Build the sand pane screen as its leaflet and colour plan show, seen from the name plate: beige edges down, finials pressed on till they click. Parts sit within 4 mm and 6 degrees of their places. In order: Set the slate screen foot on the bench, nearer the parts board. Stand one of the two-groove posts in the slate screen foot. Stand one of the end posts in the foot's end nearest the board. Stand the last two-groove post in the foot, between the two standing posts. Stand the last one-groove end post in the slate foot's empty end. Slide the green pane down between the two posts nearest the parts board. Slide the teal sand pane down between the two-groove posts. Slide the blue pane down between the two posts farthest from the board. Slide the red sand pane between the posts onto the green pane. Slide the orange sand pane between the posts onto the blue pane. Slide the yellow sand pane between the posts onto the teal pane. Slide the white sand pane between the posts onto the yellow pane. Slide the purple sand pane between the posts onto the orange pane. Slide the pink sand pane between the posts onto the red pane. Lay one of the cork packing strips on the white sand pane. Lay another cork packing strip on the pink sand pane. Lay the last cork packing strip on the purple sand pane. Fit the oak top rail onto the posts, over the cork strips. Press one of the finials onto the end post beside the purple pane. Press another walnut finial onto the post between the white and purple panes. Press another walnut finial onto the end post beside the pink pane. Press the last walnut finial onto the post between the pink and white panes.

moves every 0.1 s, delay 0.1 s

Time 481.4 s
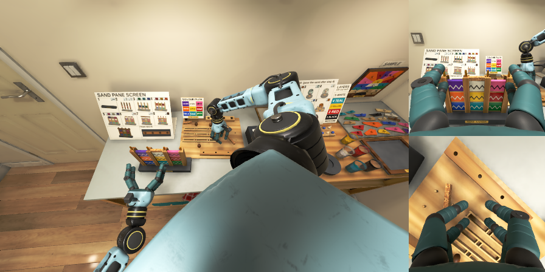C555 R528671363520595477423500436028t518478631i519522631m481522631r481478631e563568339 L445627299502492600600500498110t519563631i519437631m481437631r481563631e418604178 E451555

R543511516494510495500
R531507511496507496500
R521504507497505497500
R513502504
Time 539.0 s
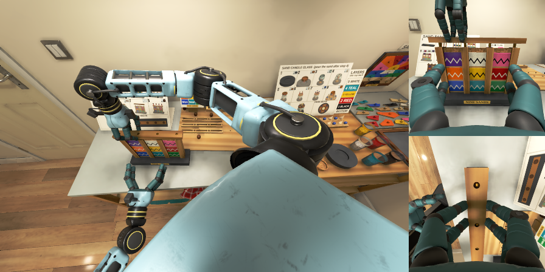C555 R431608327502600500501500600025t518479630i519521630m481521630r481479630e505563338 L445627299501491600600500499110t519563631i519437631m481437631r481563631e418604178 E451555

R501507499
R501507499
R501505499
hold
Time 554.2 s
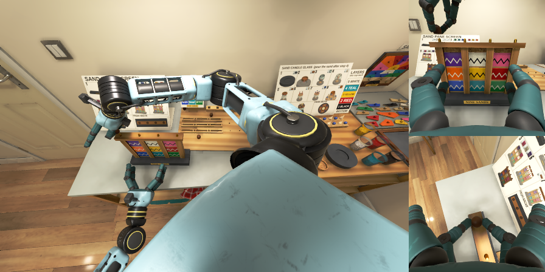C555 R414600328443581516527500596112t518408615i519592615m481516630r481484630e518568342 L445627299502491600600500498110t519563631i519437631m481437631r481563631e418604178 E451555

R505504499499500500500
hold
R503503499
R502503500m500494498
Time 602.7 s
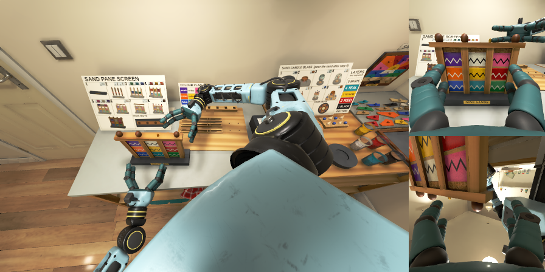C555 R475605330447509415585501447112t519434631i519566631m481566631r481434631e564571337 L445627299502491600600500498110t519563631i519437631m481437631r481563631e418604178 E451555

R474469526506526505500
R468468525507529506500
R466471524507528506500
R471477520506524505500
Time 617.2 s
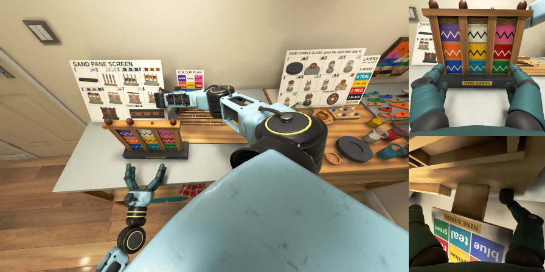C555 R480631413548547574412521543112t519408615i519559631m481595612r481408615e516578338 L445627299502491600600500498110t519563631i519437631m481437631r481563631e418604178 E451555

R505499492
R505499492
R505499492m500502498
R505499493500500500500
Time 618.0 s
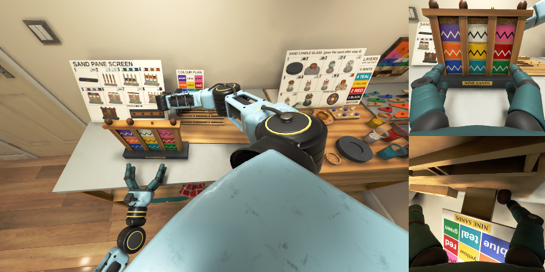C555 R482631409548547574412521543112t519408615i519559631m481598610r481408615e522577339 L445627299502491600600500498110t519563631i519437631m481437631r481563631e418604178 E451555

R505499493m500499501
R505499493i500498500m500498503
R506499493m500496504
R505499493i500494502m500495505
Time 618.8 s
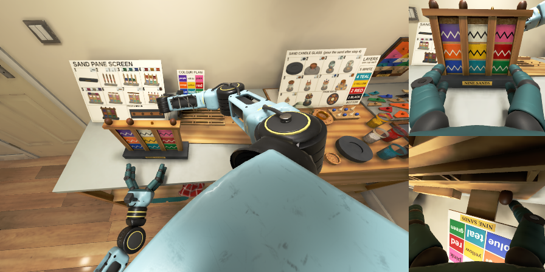C555 R484631406547547574412521543112t519408615i519562630m481593614r481408615e524577340 L445627299502491600600500498110t519563631i519437631m481437631r481563631e418604178 E451555

Ri500494502m500502498
Rm500502498
Ri500496501m500502498
R499500501i500497500m500502498
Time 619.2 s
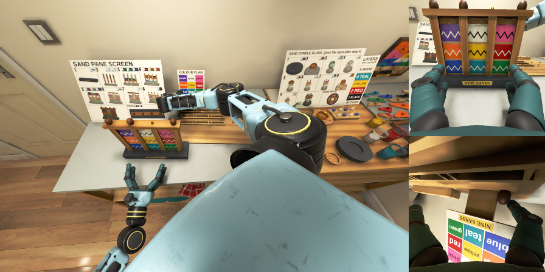C555 R483631406547547575412521543112t519408615i519559631m481593614r481408615e524577340 L445627299501491600600500498110t519563631i519437631m481437631r481563631e418604178 E451555

R497500501499500501500i500498500
R494499502498500502500m500501499
R493499503i500499500
R493500506498500502500
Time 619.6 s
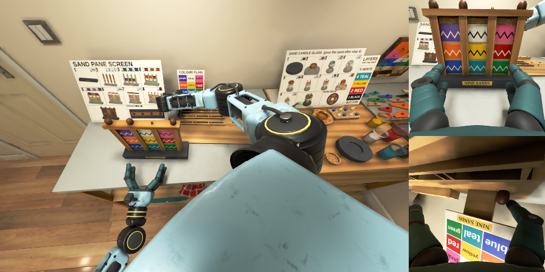C555 R482631407547548574412521543112t519408615i519558631m481595613r481408615e523577340 L445627299501491600600500499110t519563631i519437631m481437631r481563631e418604178 E451555

R493501509498500502500i500501500
R494502512498500502500
R495503513498500503500
R496503512
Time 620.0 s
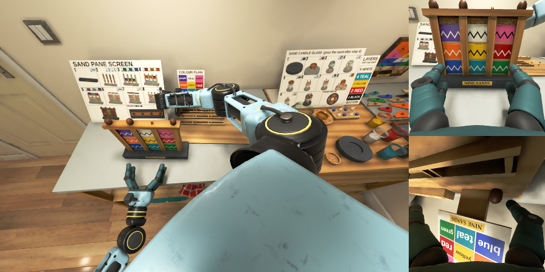C555 R480632410546551573412520543112t519408615i519558631m481595613r481408615e520577339 L445627299501491600600500499110t519563631i519437631m481437631r481563631e418604178 E451555

R498502510499500502500
R498501506499500502500
hold
hold
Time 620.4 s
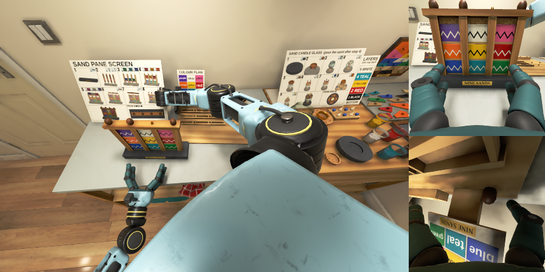C555 R479633414546553572411519543112t519408615i519559631m481595613r481408615e516577338 L445627299501491600600500499110t519563631i519437631m481437631r481563631e418604178 E451555

hold
Ri500498500
Ri500493502
hold
Ri500493501
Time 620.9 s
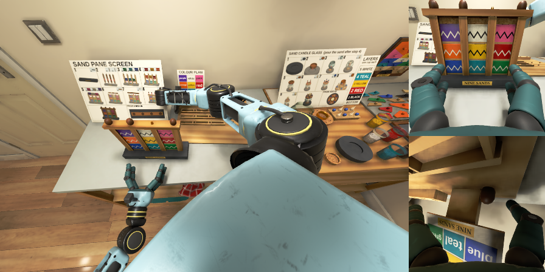C555 R479633414545554571411518542112t519408615i519557631m481595613r481408615e516577338 L445627299502491600600500499110t519563631i519437631m481437631r481563631e418604178 E451555

Ri500493501
Ri500493501
Ri500493501
Ri500493501
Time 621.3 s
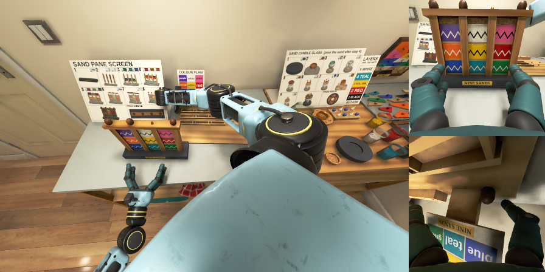C555 R479633414545554571411518542112t519408615i519549633m481595613r481408615e516577338 L445627299502491600600500499110t519563631i519437631m481437631r481563631e418604178 E451555

Ri500493501
Ri500493500
Ri500493500
Ri500493500
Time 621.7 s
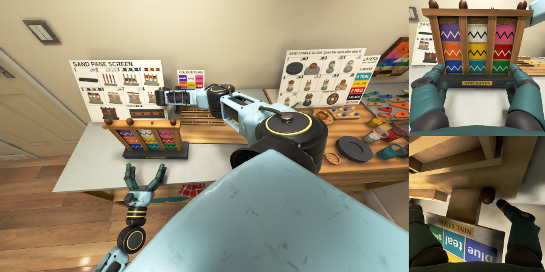C555 R479633414545554571411518542112t519408615i519541634m481595613r481408615e516577338 L445627299502491600600500499110t519563631i519437631m481437631r481563631e418604178 E451555

Ri500493500
hold
Ri500496500
Ri500499499
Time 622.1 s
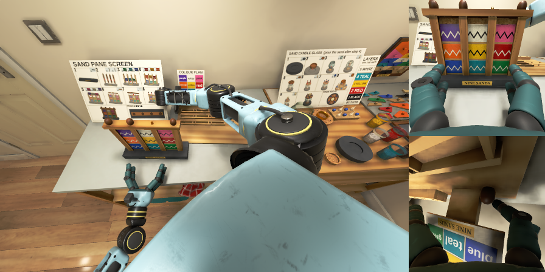C555 R479633414545554571411518542109t519408615i519534634m481595613r481408615e516577338 L445627299502491600600500498110t519563631i519437631m481437631r481563631e418604178 E451555

Ri500498499
Ri500498499
Ri500497499
Ri500497499
Ri500497499
Ri500497499
Ri500497499
hold
Ri500498499
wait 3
R502498498
R503498496500499500500
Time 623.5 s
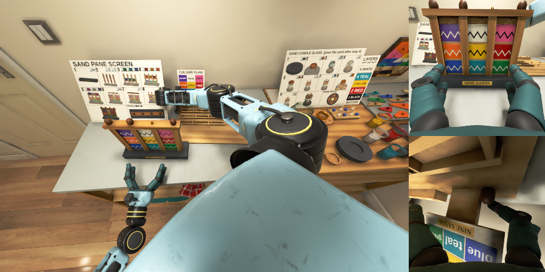C555 R479633414545554571411518542101t519408615i519526631m481595613r481408615e516577338 L445627299502491600600500498110t519563631i519437631m481437631r481563631e418604178 E451555

R503499495
R502499494
R501499493
R501499492
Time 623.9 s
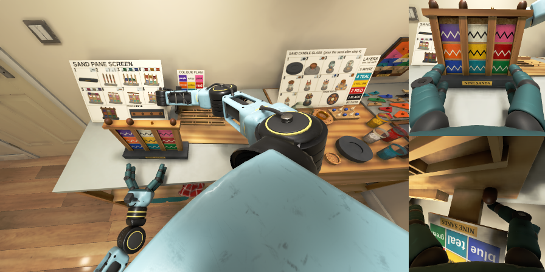C555 R479633413544554572411518542101t519408615i519526631m481595613r481408615e518577338 L445627299502491600600500498110t519563631i519437631m481437631r481563631e418604178 E451555

R501499492
R501499492
R501499492
R501499492
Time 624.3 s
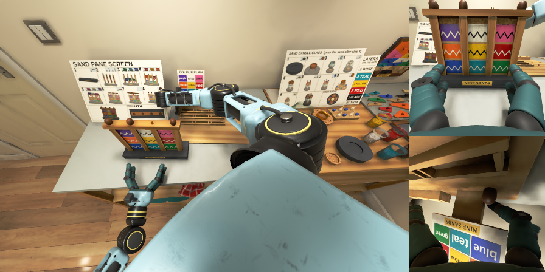C555 R479633411544554572411518541101t519408615i519526631m481595613r481408615e520577339 L445627299502491600600500498110t519563631i519437631m481437631r481563631e418604178 E451555

R501499493
R500499494
hold
hold
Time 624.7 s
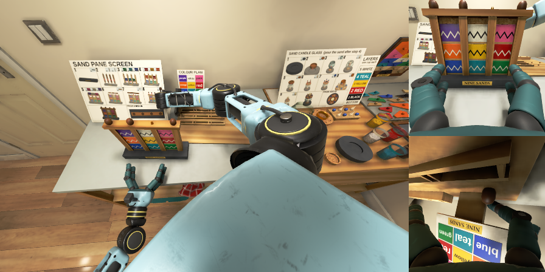C555 R479633409544554572411518541101t519408615i519526631m481595613r481408615e521577339 L445627299502491600600500498110t519563631i519437631m481437631r481563631e418604178 E451555

hold
hold
Rt500509507
hold
Rt500509507
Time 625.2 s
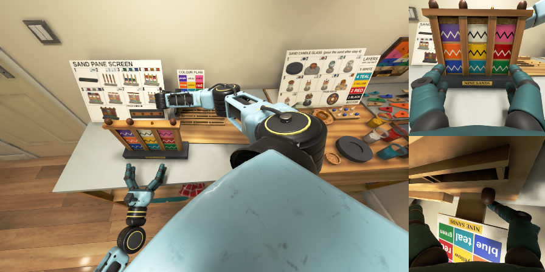C555 R479633408544554572411518542100t519410616i519526631m481595613r481408615e521577339 L445627299502491600600500498110t519563631i519437631m481437631r481563631e418604178 E451555

Rt500510506
Rt500510506
Rt500510505
Rt500510505
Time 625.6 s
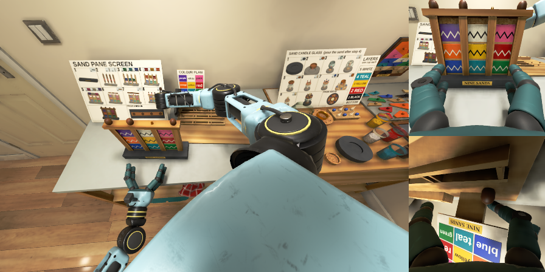C555 R479633408544554572411518542086t519423625i519526631m481595613r481408615e521577339 L445627299502491600600500498110t519563631i519437631m481437631r481563631e418604178 E451555

Rt500511504
Rt500511504
Rt500511503
Rt500511503
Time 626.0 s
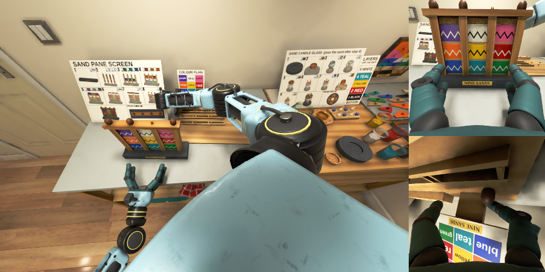C555 R479633408544554572411518542073t519436631i519526631m481595613r481408615e521577339 L445627299502491600600500499110t519563631i519437631m481437631r481563631e418604178 E451555

Rt500511502
Rt500511502
Rt500511501
Rt500497498
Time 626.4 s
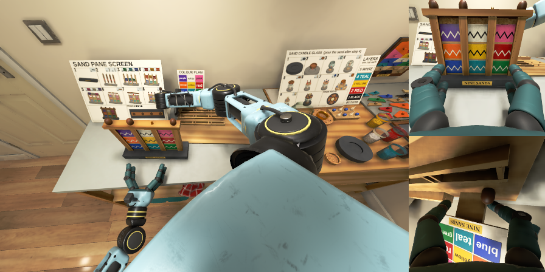C555 R479633408544554572411518542060t519449634i519526631m481595613r481408615e521577339 L445627299502491600600500499110t519563631i519437631m481437631r481563631e418604178 E451555

Rt500503499
Rt500510500
Rt500511501
Rt500511500
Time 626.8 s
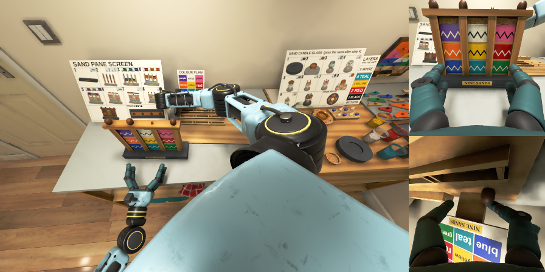C555 R479633408544554572411518542054t519455634i519526631m481595613r481408615e521577339 L445627299502491600600500499110t519563631i519437631m481437631r481563631e418604178 E451555

Rt500508499
hold
Rt500505499
Rt500505498
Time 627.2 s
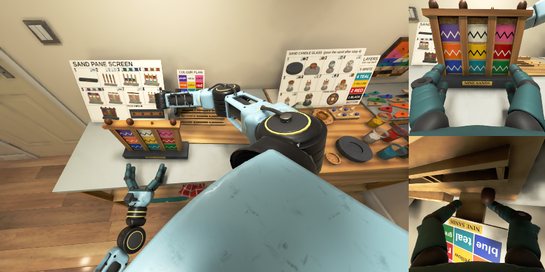C555 R479633408544554572411518542042t519467633i519526631m481595613r481408615e521577339 L445627299502491600600500498110t519563631i519437631m481437631r481563631e418604178 E451555

hold
Rt500503499
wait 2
R498501499500502502500m500499501
R495502500499503505500
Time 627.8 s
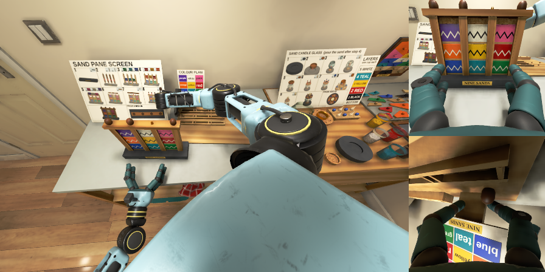C555 R479633408544554572411518542037t519473631i519526631m481595613r481408615e521577339 L445627299502491600600500499110t519563631i519437631m481437631r481563631e418604178 E451555

R493503500498505508500
R492503499498505510500
R494504498498505510500
R495504497498505510500
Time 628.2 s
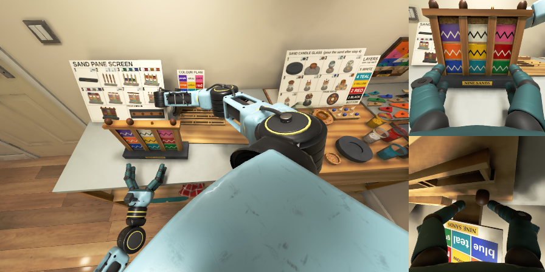C555 R477634409544558569412513545037t519473631i519526631m481594613r481408615e519578338 L445627299501491600600500499110t519563631i519437631m481437631r481563631e418604178 E451555

R497504497498505510500
R498503496498504509500
R499502496499504508500
R500502496499503506500
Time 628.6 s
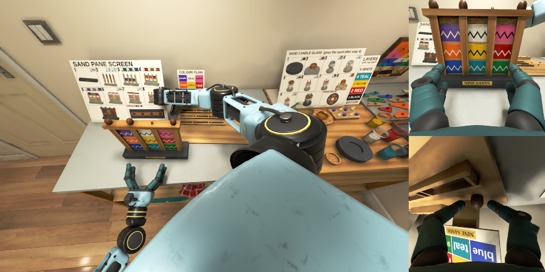C555 R476636408541564565413505550037t519473631i519526631m481594613r481408615e519578338 L445627299502491600600500498110t519563631i519437631m481437631r481563631e418604178 E451555

R500501497499502504500
hold
hold
hold
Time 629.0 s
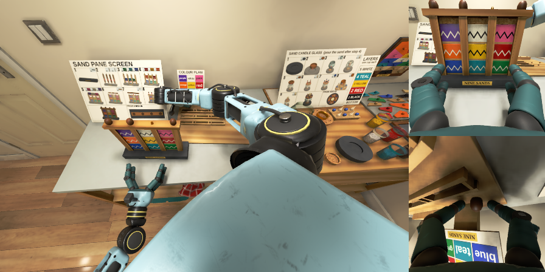C555 R476637407539567564415501552037t519473631i519526631m481594613r481408615e520578338 L445627299502491600600500498110t519563631i519437631m481437631r481563631e418604178 E451555

Rt500510501i500496501
Rt500512499i500489497
Rt500513498
Rt500514497i500489497
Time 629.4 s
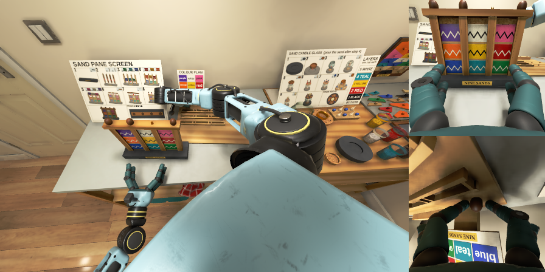C555 R476637407539567563415500552021t519482631i519520630m481594613r481408615e520578338 L445627299502491600600500499110t519563631i519437631m481437631r481563631e418604178 E451555

Rt500513497i500491497
Rt499513497i500491497
Rt499514495
Ri500488496
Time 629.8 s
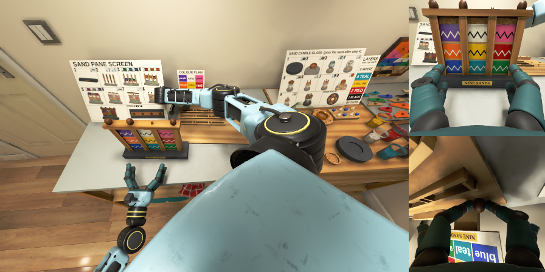C555 R476637407539567563415501552015t518489631i519520630m481594613r481408615e520578338 L445627299502491600600500498110t519563631i519437631m481437631r481563631e418604178 E451555

hold
Rt500510496i500485495
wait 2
R501492496
R501485492
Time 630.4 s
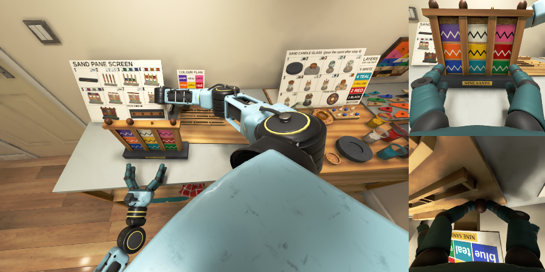C555 R476637407539567563415501552015t518491630i519522630m481594613r481408615e520578338 L445627299502491600600500499110t519563631i519437631m481437631r481563631e418604178 E451555

R501476486
R501471481
R501465480
R501460482500501499500e510485508
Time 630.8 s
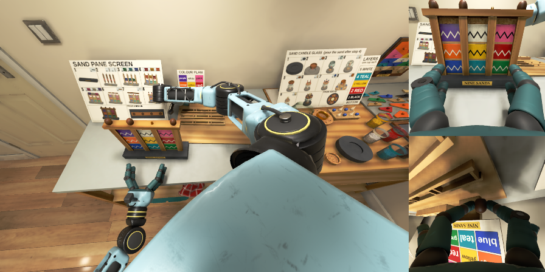C555 R476631404539567564414500552015t518491630i519522630m481594613r481408615e523577340 L445627299502491600600500498110t519563631i519437631m481437631r481563631e418604178 E451555

R500450487
R500439492
R500427496
R500419497500499500500
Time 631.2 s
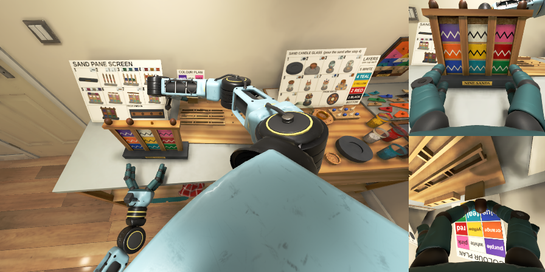C555 R476617399539567564415501552015t518491630i519522630m481594613r481408615e527571343 L445627299502491600600500498110t519563631i519437631m481437631r481563631e418604178 E451555

R499417492500494500500
R497420484500487500500
R494432473500477499500
R492447464500469499500e530482504
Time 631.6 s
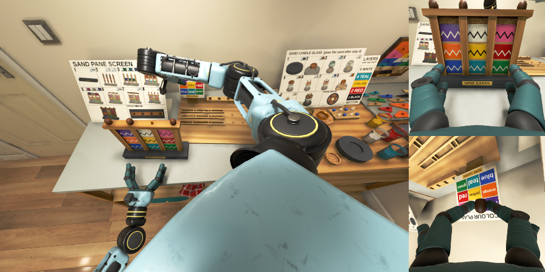C555 R475592398535567565412500547014t518491630i519522630m481594613r481408615e530563345 L445627299502491600600500498110t519563631i519437631m481437631r481563631e418604178 E451555

R490465457500462499500e536487502
R490479454500459500500e542488500
R490490452500457500500e543493497
R489497452500456500500e543494494
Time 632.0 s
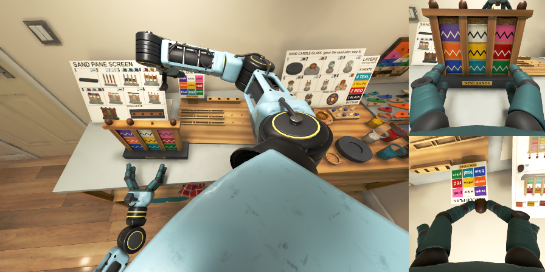C555 R471579386509567574401500512014t518491630i519522630m481594614r481408615e541558346 L445627299502491600600500498110t519563631i519437631m481437631r481563631e418604178 E451555

R488500452499456500500e543495492
R488501452499456500500e543492490
R488501452499456500500e542490488
R488500452499456500500
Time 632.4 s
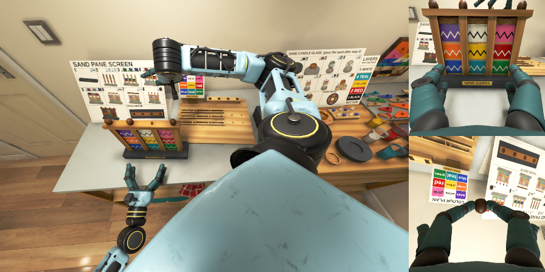C555 R467578372475567570406501466014t518491630i519522630m481594614r481408615e555556344 L445627299502491600600500498110t519563631i519437631m481437631r481563631e418604178 E451555

R488500452499455500500
R488501452499455500500
R487501453499455500500
R487500454499455501500
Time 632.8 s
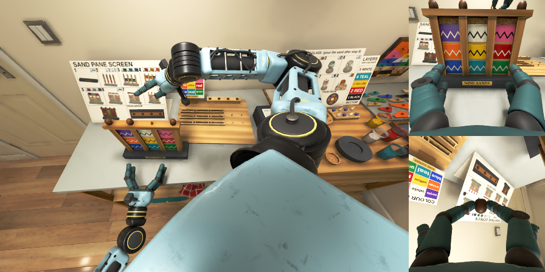C555 R462579357446567550432501426014t518491630i519522630m481594614r481408615e566553340 L445627299502491600600500498110t519563631i519437631m481437631r481563631e418604178 E451555

R486500454499455501500
R486500455499455501500
R486499457499457501500
R487499460499460501500
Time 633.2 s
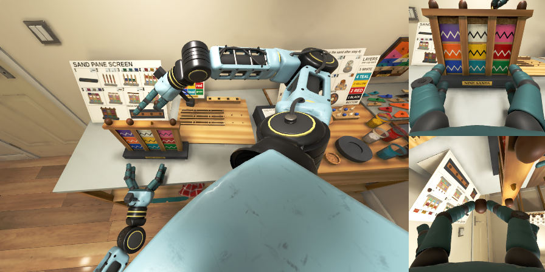C555 R457579342429568519474501403014t518491630i519522630m481594614r481408615e572551337 L445627299502491600600500498110t519563631i519437631m481437631r481563631e418604178 E451555

R489500466499467502500
R491500473499473501500
R494501480499481501500
R496501486500487501500
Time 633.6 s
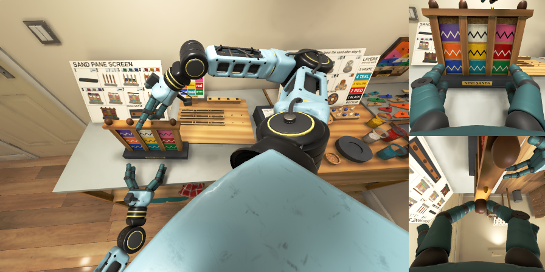C555 R454580330427568491512500401014t518492630i519522630m481594614r481408615e570552338 L445627299501491600600500499110t519563631i519437631m481437631r481563631e418604178 E451555

R498503491
R499503495500496500500
hold
hold
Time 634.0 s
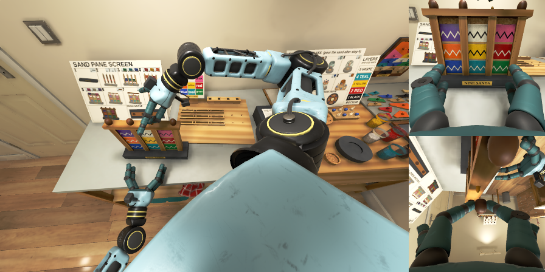C555 R453580327428567483523500403014t518492630i519522630m481594614r481408615e568553339 L445627299501491600600500499110t519563631i519437631m481437631r481563631e418604178 E451555

hold
R500500499
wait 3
Rm500501499
R500501500
R500502502501500501500
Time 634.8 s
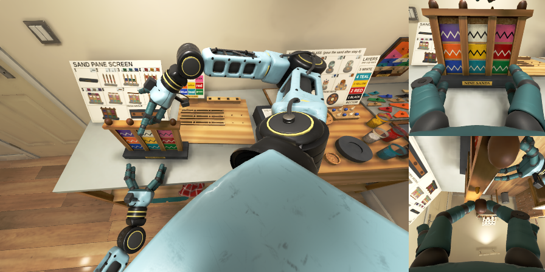C555 R452581327428567482524499403014t518492630i519522630m481594614r481408615e568554339 L445627299502491600600500498110t519563631i519437631m481437631r481563631e418604178 E451555

R500504504
hold
R500503501
R500503499
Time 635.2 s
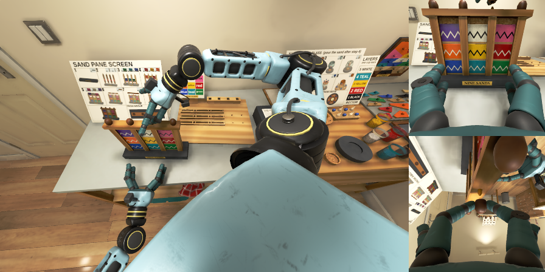C555 R452582328428567482524500403014t518492630i519522630m481595613r481408615e568554339 L445627299502491600600500498110t519563631i519437631m481437631r481563631e418604178 E451555

R500504499
R500505499
R500506499
R500507499
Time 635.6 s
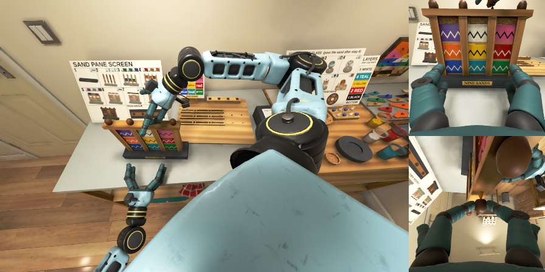C555 R452583328428567482524500403014t518492630i519522630m481595613r481408615e568554339 L445627299502491600600500498110t519563631i519437631m481437631r481563631e418604178 E451555

R501507498
R501507498
R501507498
R500507499
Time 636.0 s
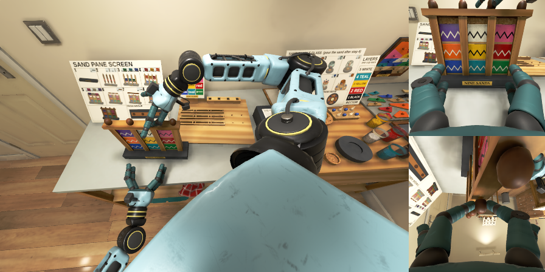C555 R452586328428567482524500403014t518492630i519522630m481595613r481408615e568554339 L445627299502491600600500498110t519563631i519437631m481437631r481563631e418604178 E451555

R500506499
R500505499
hold
R499499499
